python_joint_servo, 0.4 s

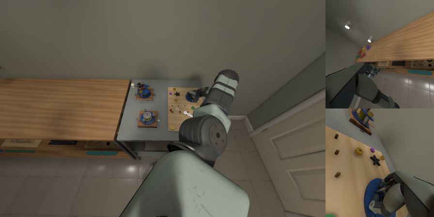R joints 124 87 -30 65 -32 -6 -56, 258 -688 17, 6 -3 -100, 92 -38 7, 11, tips 14 23 90, 15 56 91, 5 36 63, -8 34 56. L joints 151 49 52 105 67 -10 -37, 511 276 422, 0 0 -100, -100 0 0, 81, tips 13 10 103, 18 -89 104, 3 -89 105, -11 -90 102. Torso joints 812. Base. Head -54 55. Camera 95 -60 734, 33 -46 -82, -81 -59 0
right.servo_j([2.171, 1.515, -0.518, 1.142, -0.562, -0.106, -0.984])
right.gripper.move(0.011)
right.move_thumb(0.014, 0.023, 0.090)
right.move_index(0.015, 0.056, 0.091)
right.move_middle(0.005, 0.036, 0.063)
right.move_ring(-0.008, 0.034, 0.056)
left.servo_j([2.630, 0.857, 0.911, 1.840, 1.176, -0.170, -0.643])
left.gripper.move(0.081)
left.move_thumb(0.013, 0.010, 0.103)
left.move_index(0.018, -0.089, 0.104)
left.move_middle(0.003, -0.089, 0.105)
left.move_ring(-0.011, -0.090, 0.102)
torso.move(0.812)
base.move(0.000, 0.000, 0.000)
head.move(-0.945, 0.961)

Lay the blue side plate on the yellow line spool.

right.servo_j([2.170, 1.514, -0.519, 1.143, -0.563, -0.105, -0.983])
right.gripper.move(0.003)
right.move_thumb(0.014, 0.028, 0.090)
right.move_index(0.015, 0.049, 0.091)
right.move_middle(0.005, 0.037, 0.063)
